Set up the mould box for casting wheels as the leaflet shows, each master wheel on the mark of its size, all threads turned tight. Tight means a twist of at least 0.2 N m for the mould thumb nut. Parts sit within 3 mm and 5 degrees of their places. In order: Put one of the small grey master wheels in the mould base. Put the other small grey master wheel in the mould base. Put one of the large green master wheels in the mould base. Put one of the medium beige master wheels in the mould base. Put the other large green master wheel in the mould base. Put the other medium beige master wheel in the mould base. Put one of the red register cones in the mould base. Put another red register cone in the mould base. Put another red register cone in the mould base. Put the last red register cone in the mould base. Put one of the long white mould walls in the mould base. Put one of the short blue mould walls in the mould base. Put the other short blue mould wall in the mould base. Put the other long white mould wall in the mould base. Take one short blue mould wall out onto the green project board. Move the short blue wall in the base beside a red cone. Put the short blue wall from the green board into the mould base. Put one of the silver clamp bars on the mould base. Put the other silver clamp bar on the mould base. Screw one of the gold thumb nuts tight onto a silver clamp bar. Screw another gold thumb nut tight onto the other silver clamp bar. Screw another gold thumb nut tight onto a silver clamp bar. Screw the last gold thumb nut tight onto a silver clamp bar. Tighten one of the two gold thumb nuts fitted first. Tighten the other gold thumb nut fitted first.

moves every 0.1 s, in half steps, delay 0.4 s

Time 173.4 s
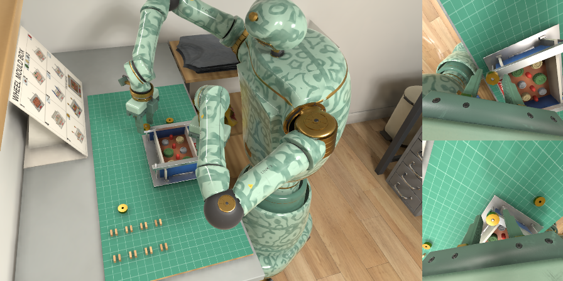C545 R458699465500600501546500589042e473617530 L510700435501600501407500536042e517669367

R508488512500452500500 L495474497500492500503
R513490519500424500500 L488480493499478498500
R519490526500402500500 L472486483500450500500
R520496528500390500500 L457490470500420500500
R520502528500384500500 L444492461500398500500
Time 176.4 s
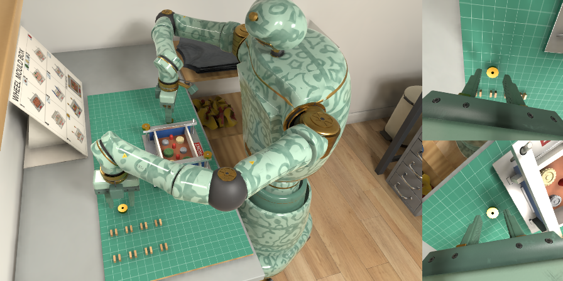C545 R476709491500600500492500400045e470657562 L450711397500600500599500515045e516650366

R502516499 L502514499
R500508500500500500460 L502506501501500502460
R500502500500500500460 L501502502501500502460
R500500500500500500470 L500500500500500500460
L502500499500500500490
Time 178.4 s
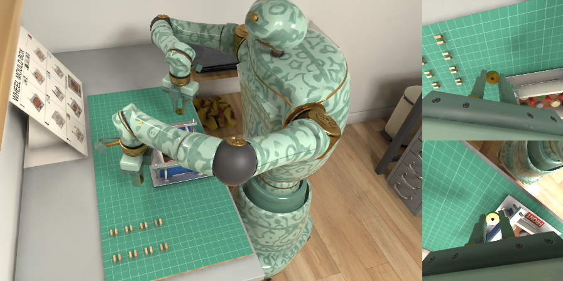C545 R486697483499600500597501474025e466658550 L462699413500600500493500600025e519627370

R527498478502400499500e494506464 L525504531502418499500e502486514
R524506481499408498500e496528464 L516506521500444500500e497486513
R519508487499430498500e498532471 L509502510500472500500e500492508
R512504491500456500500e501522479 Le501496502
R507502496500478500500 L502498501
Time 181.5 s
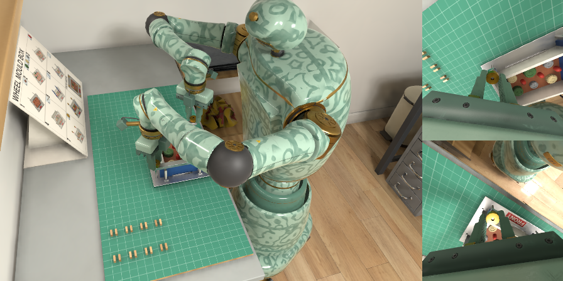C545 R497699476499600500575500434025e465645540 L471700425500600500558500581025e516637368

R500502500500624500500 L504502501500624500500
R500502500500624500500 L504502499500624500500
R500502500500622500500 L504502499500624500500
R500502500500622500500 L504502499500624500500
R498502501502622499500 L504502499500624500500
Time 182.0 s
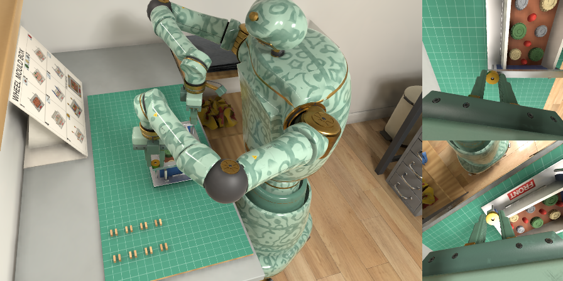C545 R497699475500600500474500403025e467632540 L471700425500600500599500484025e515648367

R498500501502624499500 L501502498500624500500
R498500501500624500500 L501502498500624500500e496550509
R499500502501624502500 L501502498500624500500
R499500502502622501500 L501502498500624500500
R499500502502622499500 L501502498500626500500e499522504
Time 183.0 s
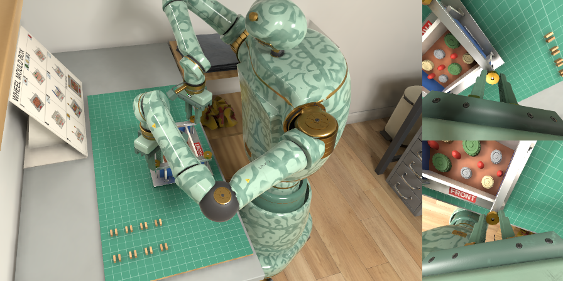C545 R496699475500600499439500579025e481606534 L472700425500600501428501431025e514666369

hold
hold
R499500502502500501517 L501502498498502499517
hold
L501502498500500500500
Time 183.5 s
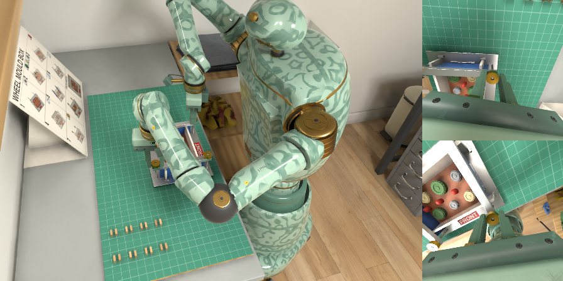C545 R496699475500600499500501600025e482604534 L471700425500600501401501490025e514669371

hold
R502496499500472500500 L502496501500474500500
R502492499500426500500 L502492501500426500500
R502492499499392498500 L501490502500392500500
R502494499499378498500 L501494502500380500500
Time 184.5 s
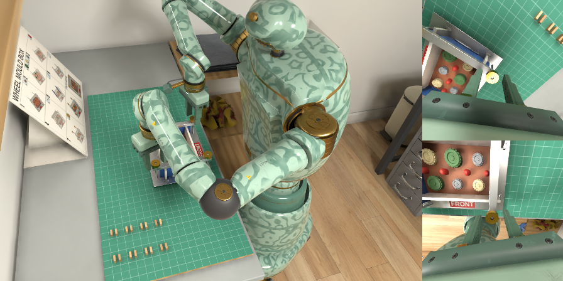C545 R496698475500600500430500571042e475614538 L472699425501600500436501423042e514658368

R502500499500378500500 L501498502500378500500
R502500499500378500500 L501498502500378500500
R502500501500378500500e482556503 L499498502500378500500
R502500501500378500500 L499498502500378500500
R502500501500378500500 L500498500500378500500
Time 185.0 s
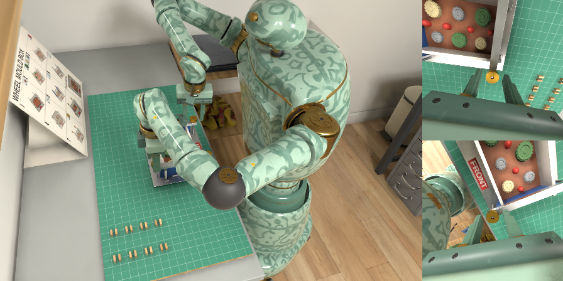C545 R497698475500600500405500469042e469628540 L472699425501600500541500409042e515646367

R502500501500378500500 L502498499500378500500
R502500501498378501500 L502498499500378500500
R501500502498378501500 L500498500500378500500
R501500502500378500500e495554495 L498498501500378500500
R501500502501378502500 L500498500502378499500
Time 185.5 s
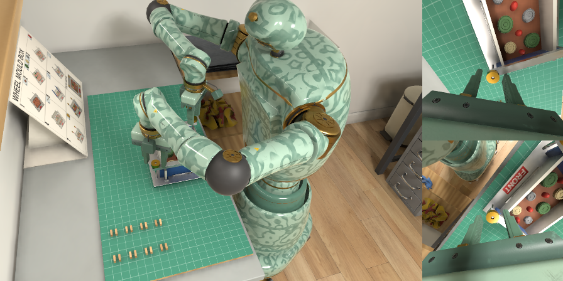C545 R497698475500600500485500401042e465641540 L471699425500600500600500495042e516635369

R501500502501378502500 L502498499502378499500
R500500500500378500500e499554490 L502500499500378500500
R498500501500378500500 L500498500500378500500
R498500501500378500500e502538491 L500498500500378500500e505468519
R500498500500378500500e500518494 L502498499500378500500e503484512
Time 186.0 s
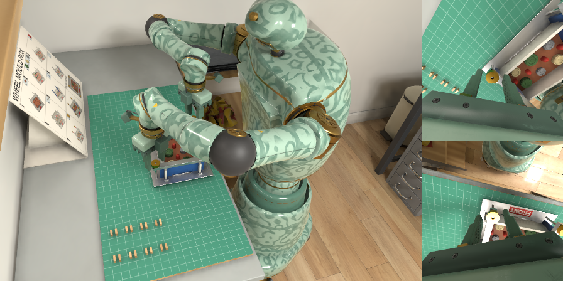C545 R497698476499600500582501443042e464654539 L471699425500600501549499587042e518624372

R499500498500378500500e501512496 L503500497500378500500e500500500
R500506500500378500500 L503506497499378498500e500500500
R500506500501404502460e503526495 L502506499502404499460
R502504499501450502460 L501502502500450500460
R502500499500486500460 L501498502500486500467
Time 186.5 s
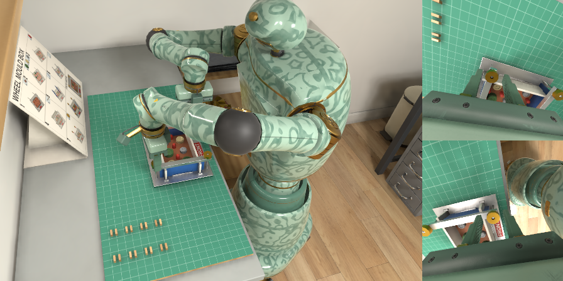C545 R496698476500600500588500547042e464663537 L471699425500600500444500583042e519618376

hold
hold
R500498500500502500490
R500498500500528500490 L501498502500528500500
R501498502501574502490 L501498502500574500500
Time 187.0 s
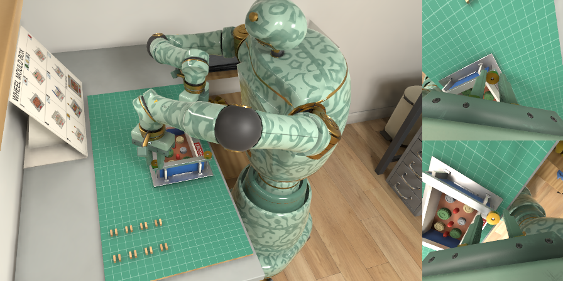C545 R496699475499600500550500587030e465667536 L471700424501600500409501541025e519617378

R501500502501608502500 L501498502500610500500
R501500502500622500500 L501498502500622500500
R502500501500624500500e499450511 L501498502500624500500
R502500501501624502500 L501498502502624499500
R502500501500624500500 L502498501502626499500
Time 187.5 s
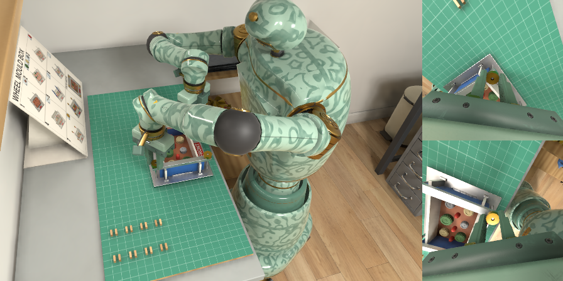C545 R496699476499600500576500565025e464661537 L471700424501600500427501568025e518621374

R502500499500624500500 L502498501500624500500
R502500499502622499500e504454501 L502500501500622500500
R502500499502622499500 L502500501502622499500
R502500499500622500500 L502500501500622500500
R500500500501624502500 L502500501500622500500
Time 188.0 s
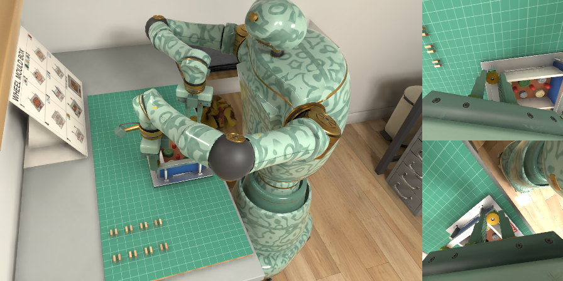C545 R497699476500600500592500461025e464647540 L471700425501600500530500595025e516633369

R500500500502624499500 L502500501500624500500
R500500500500622500500 L502500499500624500500
R500500500501622502500 L502500499500622500500
R500500500502622501500 L502500499500622500500
R500500500502622499500 L502500499500622500500
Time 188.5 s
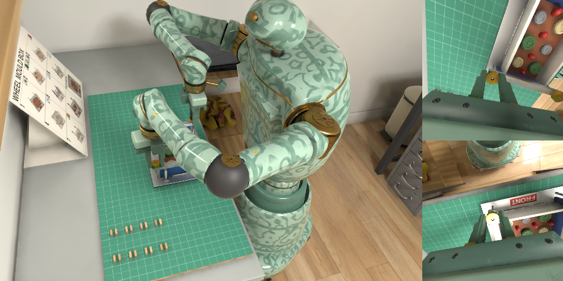C545 R497699475500600500506500400025e467635540 L471700425501600500599499516025e515644367

R498500501500622500500 L502500499500622500500
R498500501500622500500 L502500499500622500500
R498500501502622499500 L501500498500624500500
R499500502502622499500 L501500498500622500500
R499500502500624500500 L501500498500622500500e497548511
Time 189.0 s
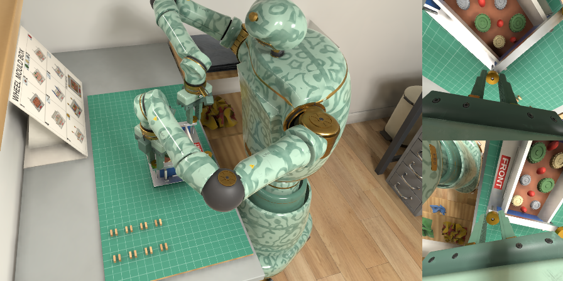C545 R497699475500600499414500450025e471621539 L472700425500600500559500419025e514655367

R499500502501622502500 L501500498499622498500e499536511
R499500502502622501500 L501500498499622498500e499516504
R499500504502622499500e524468487 L501500498500622500500e500506500
R499498504502622499500e509490495 L501502498500622500500e499510502
R499498504502596501500e498502501 L501502498499596498500
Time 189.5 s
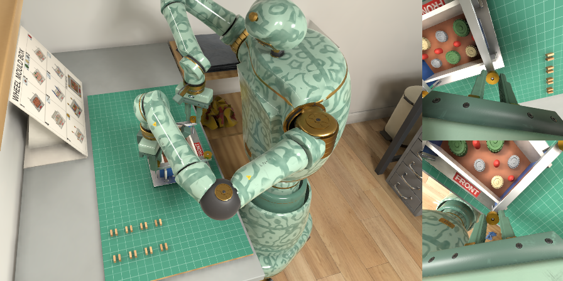C545 R497699475500600499417500555025e479608535 L472700425500600500454501411025e514666369

R499498502501550502500 L501502498499550498500
hold
hold
hold
R501498502501498502517 L502502499499498498517
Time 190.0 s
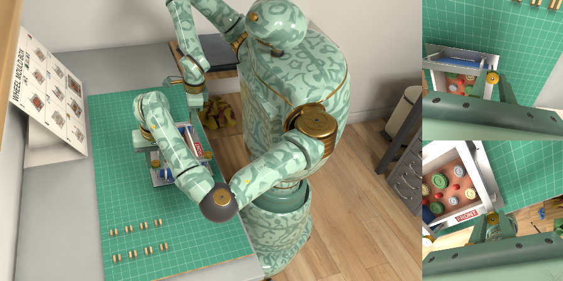C545 R496699475500600499499501600025e482605534 L471700425500600501401501488025e514668370

hold
hold
L502498499
R502498499500472500500 L502496499500474500500
R502494499500426500500 L502492501500426500500
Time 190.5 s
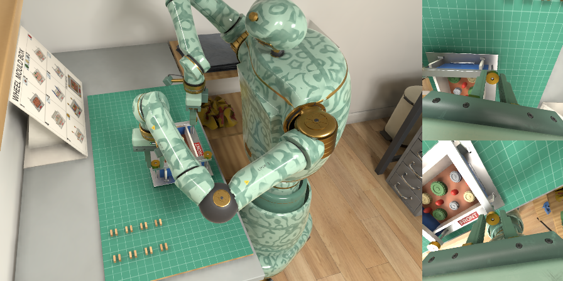C545 R496699475499600500501500600042e482604534 L471700425501600501400501491039e514669370

R500492500500392500500 L502492501500390500500
R500496500500378500500 L502494501498378501500
R501500498502376499500 L501496502500378500500
R503500497502378499500 L501498502500378500500
R504500499500378500500 L501498502501378502500
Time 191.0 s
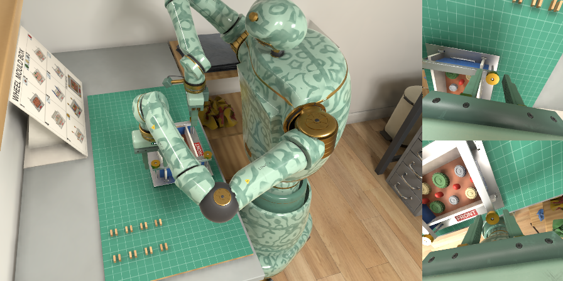C545 R496698475499600499467500594042e478609537 L472699424501600501409501458042e514663369

R502500501500378500500 L501498504501378502500e503464497
R502500501500378500500 L501496504500378500500
R502500499500378500500 L501498502500378500500
R502500501500378500500 L501498502500378500500
R504500501500378500500 L501498502500378500500
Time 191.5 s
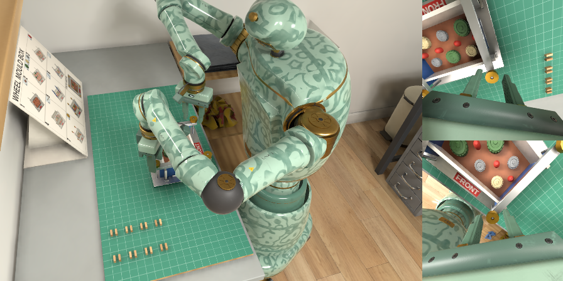C545 R497698475500600500401500512042e471623539 L472699425500600500497500400042e515651367

R502500501500378500500 L500498500500378500500
R502500501500378500500 L500498500500378500500
R502498501498378501500e491554496 L500498500502378499500
R501498502498378501500 L500498500502378499500
R501500502500378500500 L500498500500378500500
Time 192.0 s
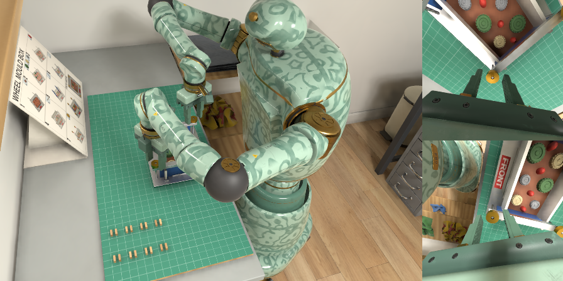C545 R497698475500600500444500417042e466636540 L471699425500600500588500453042e516640368

R501500502500378500500 L500498500500378500500
R501500502501378502500e496554493 L500498500500378500500
R501500502501378502500 L502498499502378499500
R500500500500378500500 L502498499500378500500
R500500500500378500500 L502500499499378498500
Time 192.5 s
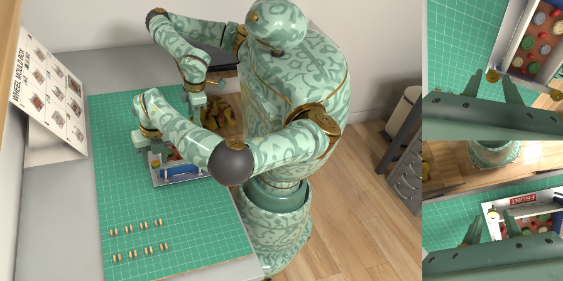C545 R497698476500600500549500413042e464649539 L471699425500600500582500558042e517629370

R498500501500378500500 L500498500499378498500e504468522
R498500501500378500500e500524494 L502498499500378500500e505482509
R499502498500378500500 L501500498500378500500e503492503
R499504498500378500500 L502504499500378500500e500500500
R502506499500404500460 L502506499500404500460e497508497
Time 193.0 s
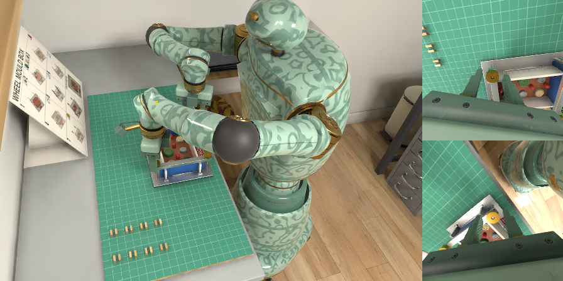C545 R497698476499600500600501505042e464662537 L471699425501600500485500599042e519619376

R500504500500452500460e503512497 L502504501500450500460
R500500500500486500473 L502500499500486500460
L500498500500500500490
R500500500501528502500 L501500502500528500490
R502500501501576502500 L501500502500574500490
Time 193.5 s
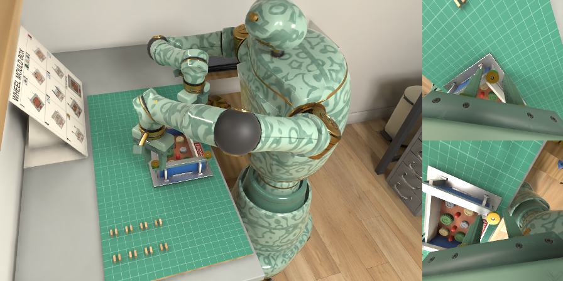C545 R496699476500600500551500586025e465669535 L471700424501600500410501543028e519619376

R502500501500610500500 L501500502500610500500
R502500501500622500500e495456512 L501500502502622499500
R502500501500624500500 L501500502502624499500
R502500499500624500500 L501500502502624499500
R502500499500622500500 L501500502502624501500
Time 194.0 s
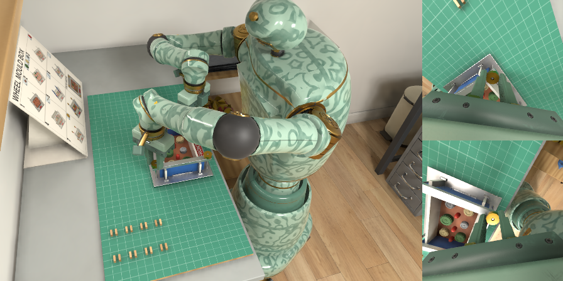C545 R496699476499600500576500565025e464663537 L471700424501600500427501569025e518623374

R502500499500622500500 L501500502502624501500
R502500499500624500500e505452503 L502500501500624500500
R502500499500624500500 L502500501500622500500
R500500500502622499500 L502500501500622500500
R500500500502622499500 L502500501500624500500
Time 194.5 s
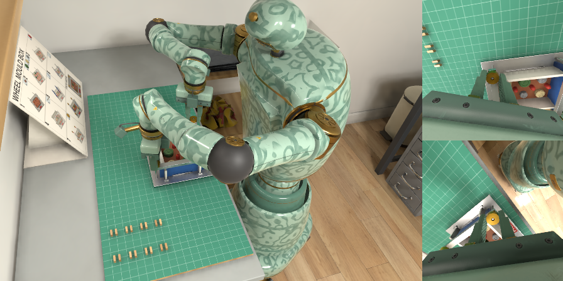C545 R497699476500600500592500462025e464650540 L471700425500600500529500596025e516635369

R500500500500622500500 L502500501500624500500
R500500500501622502500 L502500501500622500500
R500500500502622501500 L502500499500622500500
R498500501502624499500 L502500499500622500500
R498500501502624499500e514456496 L502500499500622500500
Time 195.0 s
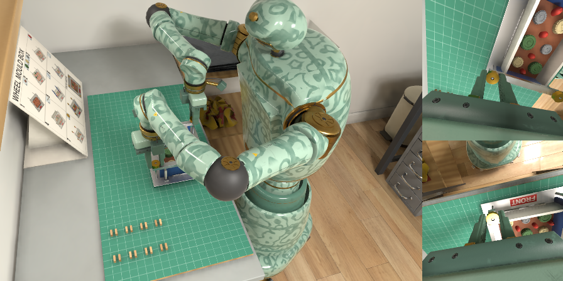C545 R497699475500600500507500400025e466637540 L471700425500600500599500516025e515646367

R498500501502622499500 L502500499500622500500
R499500502502622501500 L502500499500622500500e498548507
R499500502502622501500 L502500499500624500500
R499500502502622499500 L502500499500624500500
R499500502500622500500 L501500498500622500500
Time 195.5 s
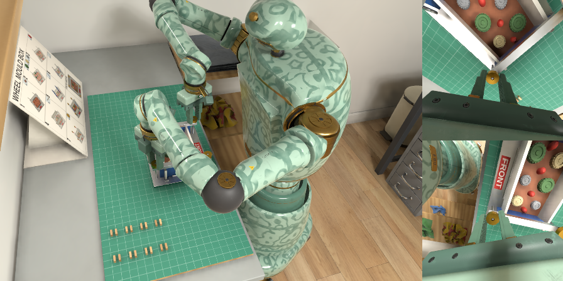C545 R497699475500600499414500450025e470625539 L472700425500600500559500419025e515656367

R499500504500622500500 L501500498500622500500e499520504
R499500504502622499500 L501502498500622500500e500508500
R499500504502624499500 L501502498499622498500e501508502
R499500504502624501500e528462482 L501502498499622498500
R501500504502596501500e511486493 L501502498499596498500
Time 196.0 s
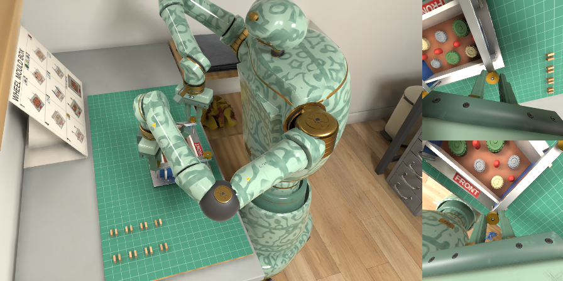C545 R496699475500600499416500555025e477611536 L472700425500600500454501411025e514666370

R501500504502548501500 L501502498500550500500
hold
hold
R501500502502498499517 L501502498499498498517
hold
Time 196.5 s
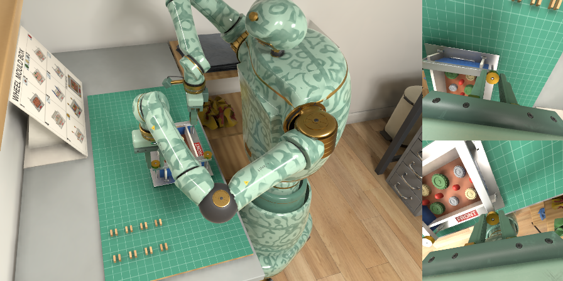C545 R496699475499600499499501600025e482604534 L471700425501600500401501489025e514670371

hold
L502498501
R502498501500492500500 L502498501498492501500
R502494499500450500500 L502494501498450501500
R502492499500406500500 L502492501500406500500
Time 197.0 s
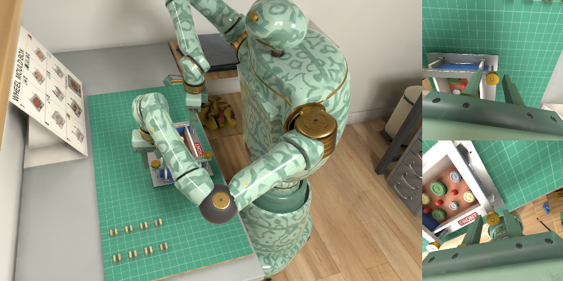C545 R496699475500600500500500600042e482604534 L471700424501600501400501491042e514671371

R501494498500382500500 L502492501501382502500
R501498498500378500500 L501496502501378502500
R502500499500378500500 L501496502500378500500
R502500501500378500500 L501498502500378500500
R502500501500378500500 L501498502500378500500e503462495
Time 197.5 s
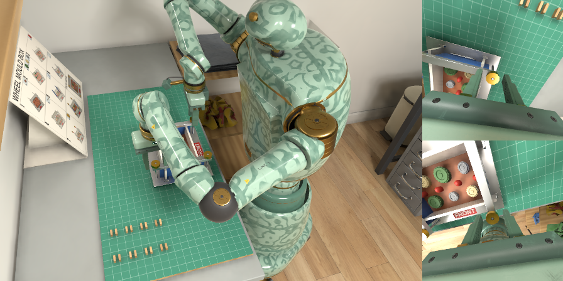C545 R496698475500600500457500590042e477611537 L472700425501600500414501448042e514664369

R504500499500378500500 L501498502500378500500
R504500499500378500500 L501498502500378500500
R502500501500378500500 L501498502500378500500
R502500501500378500500 L501498502500378500500
R502500501500378500500 L500498500500378500500
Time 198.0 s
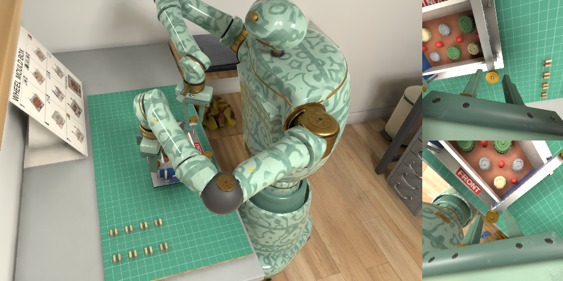C545 R497698475500600500400500502042e470624539 L472699425501600500508500400042e515652367

R502500501500378500500 L500498500500378500500
R502500501500378500500 L501498502500378500500
R501500502498378501500e491554498 L501498502500378500500
R501500502498378501500 L500498500500378500500
R501500502500378500500 L500498500500378500500
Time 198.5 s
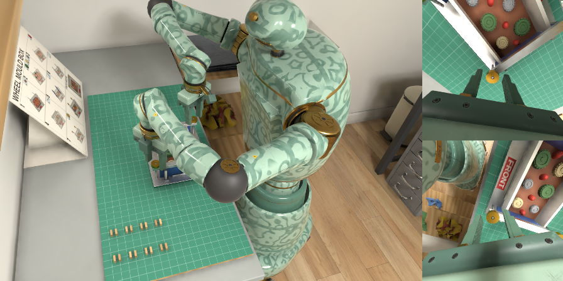C545 R497698475500600500454500411042e466637540 L471699425501600500593500463042e516641367

R500498500501378502500e495552491 L500498500500378500500
R500498500501378502500 L500498500500378500500
R501500502500378500500 L502498499500378500500
R501500502500378500500 L502498499502378499500
R500500500500378500500e501554489 L502498499500378500500
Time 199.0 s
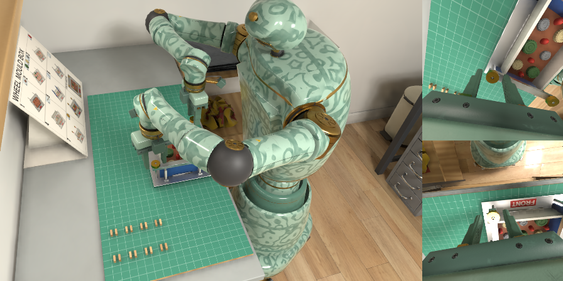C545 R497698476500600501559500419042e464650539 L471699425500600500575500566042e517630371

R500500500500378500500e502540491 L501498498500378500500e506464521
R498500501500378500500e501520496 L502500499500378500500e504480514
R499502498500378500500 L502502499500378500500e501494504
R499506498500386500460 L502506499500386500460e498502501
R500506500500426500460 L502504499500426500460
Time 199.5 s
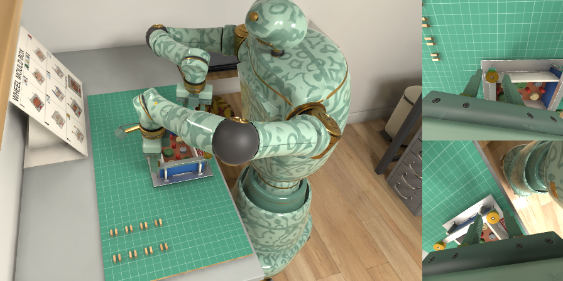C545 R497698476500600500599500516042e464663537 L471699425501600500474500597042e519619376

R500502500501472502470 L502502499500470500467
R500502500501496502500
R500502500500510500500 L500500500500510500500
R501502502500550500500 L500500500500552500500
R502502501500596500500 L500500500500596500500
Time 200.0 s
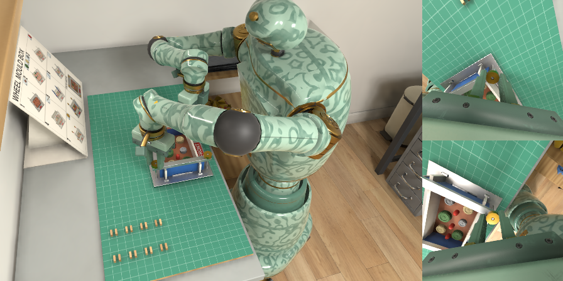C545 R496699476500600500550500587025e465669535 L471700424501600500409501541025e519618377

R502502501500620500500 L500500500500618500500
R502502501500626500500 L501500502500622500500
R502502501500626500500 L501500502500624500500
R502502501502626499500 L501500502502624499500
R502502499502626499500e501450502 L501500502502622499500
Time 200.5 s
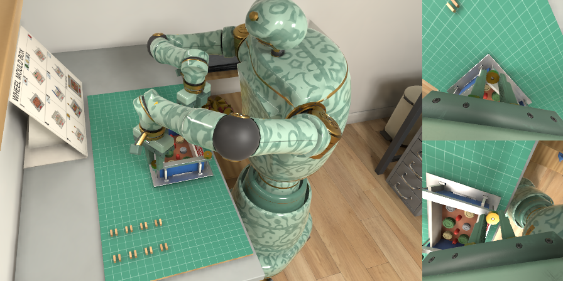C545 R496699476500600500582500557025e464663538 L471700424501600500436501577025e518624373

R502502499502624499500 L501500502500622500500
R502502499500624500500 L501500502500622500500
R502502499501624502500 L501500502500624500500
R502502499501624502500 L502500501502624501500
R500502500502624499500 L502500501502622499500
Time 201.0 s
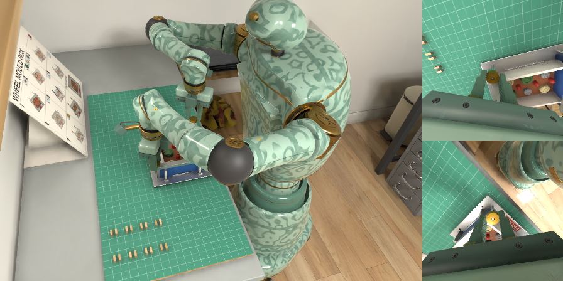C545 R497699476500600500588500452025e464649540 L471700425501600500540500592025e516636369

R500502500502624499500e510456497 L502500501500622500500
R500502500500624500500 L502500501500622500500
R500502500500622500500 L502500501500622500500
R500502500500622500500 L502500501500622500500
R498502501502622499500 L502500499500624500500
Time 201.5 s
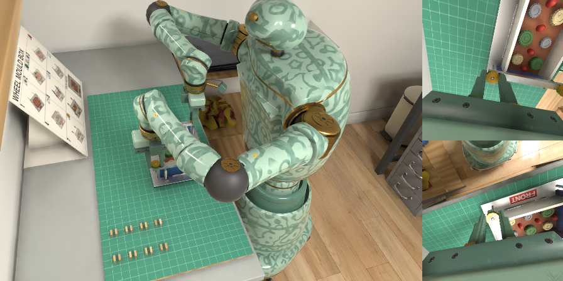C545 R497699475500600500496500400025e466636540 L471700425501600500600499505025e515647367

R498502501502622499500 L502500499500624500500e497550505
R498502501502624499500 L502502499502622499500
R499502502501624502500 L502502499502622499500
R499502502502622501500 L504502499500622500500
R499500502502622499500 L501502498500622500500
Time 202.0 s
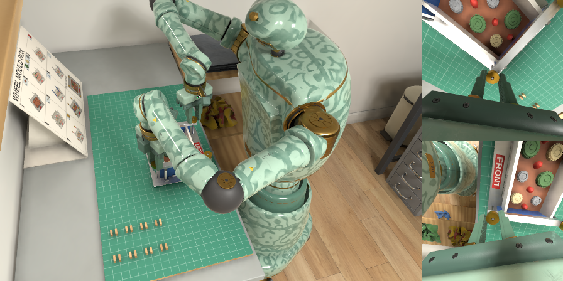C545 R497699475500600499409500459025e470623539 L472700425500600500549500413025e514658368

R499500502502624499500 L501502498500622500500e499518504
R499500504501624502500 L501502498499622498500e500504500
R499500504501622502500e533456483 L501502498499624498500
R499500504502614501500e516478491 L501502498499616498500e500522508
R499500504502574499500 L501502498500574500500
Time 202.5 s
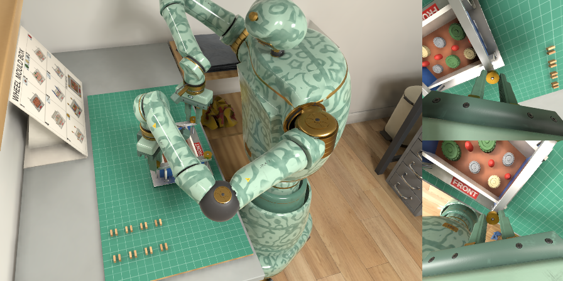C545 R496699475500600499423500564025e478610536 L472700425500600500444501417025e514667370

hold
R501500502
hold
R501500502501500502517 L501502498499500498517
hold
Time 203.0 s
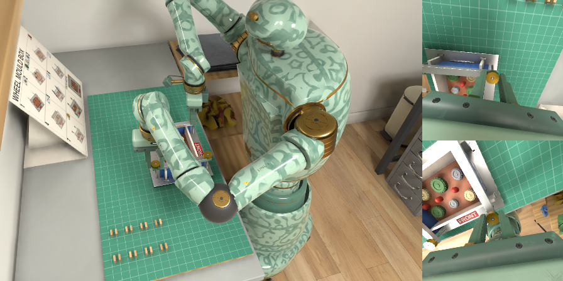C545 R496699475500600499500501600025e482604534 L471700425500600501400500490025e514670371

hold
L502500501
R500498500500490500500 L502498501498490501500
R502496499500450500500 L502496501498450501500
R502492499500406500500 L502492501500406500500
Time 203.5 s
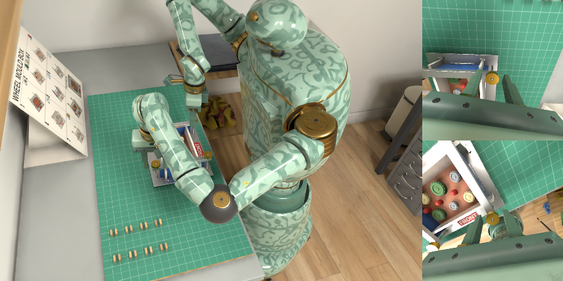C545 R496699475499600499501501600042e482604533 L471700424501600501400501491042e514670371

R502494499500382500500 L501492502501382502500
R501498498500378500500 L501494502500378500500
R501500498500378500500 L502498501500378500500e504460491
R502500499500378500500 L502498499500378500500
R502500499501378502500 L501498502501378502500
